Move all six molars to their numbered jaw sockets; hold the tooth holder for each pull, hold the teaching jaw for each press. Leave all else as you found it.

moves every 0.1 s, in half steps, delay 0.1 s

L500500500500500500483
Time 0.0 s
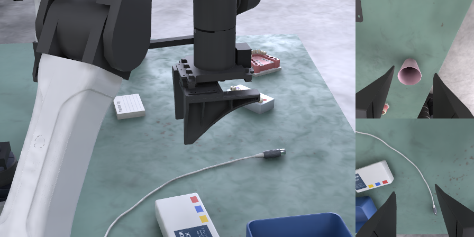C529 R496606426498600497489502599075 L456596550499600501490499599075

L509498492504504500500
L522496479510508496500
L540496463511516495500
L555498449507522496500
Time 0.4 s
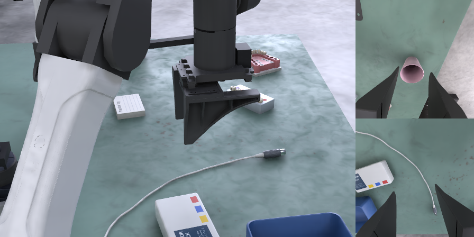C529 R496606426498600497489502599075 L459596548501600504493496600058

L570506435498528501500
L578516420490532506500
L588520411490536506500
L597522410493538504500
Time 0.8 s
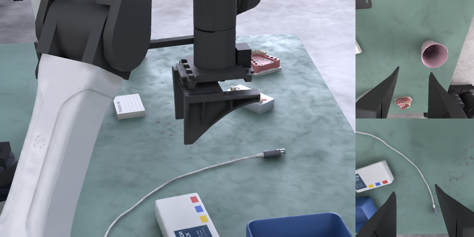C529 R496606426498600497489502599075 L471597538502600503511497599058

L607524407497540502500
L612528404498542501500
L615528404500542500500
L614526407502540499500
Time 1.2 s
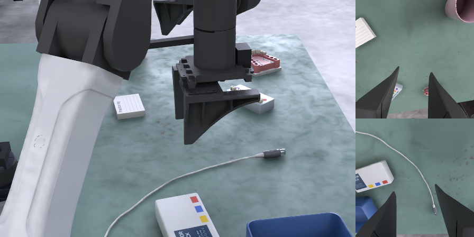C529 R496606426498600497489502599075 L494602518500600500541500591058

L606524410502540499500
L598526415500540500500
L587528424500534500500
L578528432500530500500
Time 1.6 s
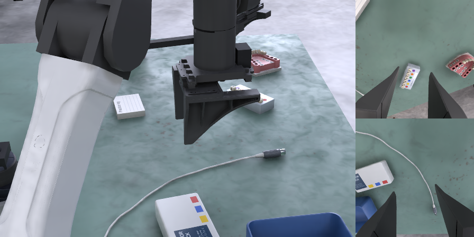C529 R496606426498600497489502599075 L514607502501600499564500577058

L567528441500526500500
L556528453500522500500
L537524469502516499500
L519514486
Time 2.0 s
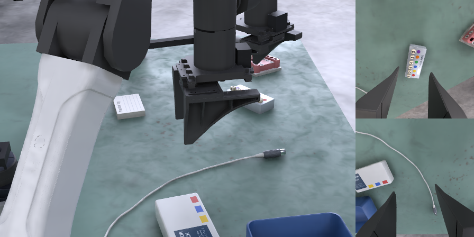C529 R496606426498600497489502599075 L525612492500600499575500566058

L510504494
hold
hold
L504508500501498502500
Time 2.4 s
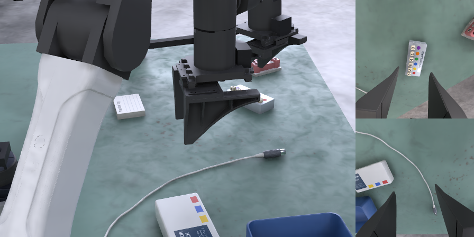C529 R496606426498600497489502599075 L527613491501600499576500564058

L503514501504494507500
L502530499507492507500
L500548500505492508500
L499560498504494507500
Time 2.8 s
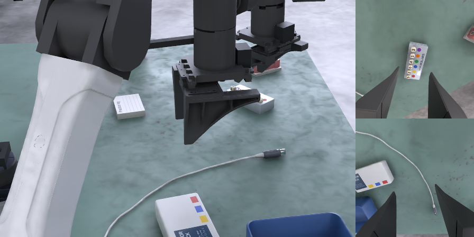C529 R496606426498600497489502599075 L527616491498600502574501567058

L496564500
L496554500
L496542500
L497528499
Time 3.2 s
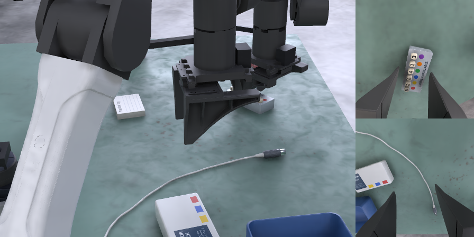C529 R496606426498600497489502599075 L527626491496600502573501569058

L496518500
hold
L496510500501500502460
L496510500501500502460
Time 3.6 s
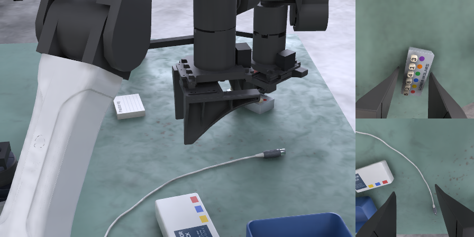C529 R496606426498600497489502599075 L527627491496600502573501569058

L496510500502500503460
L496508500502500503490
L496508500501500502490
L496508500501500502490
L496508500
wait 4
R495492496506496494460 L502490499502500499500
R487484491510492489460 L506472498500500496500
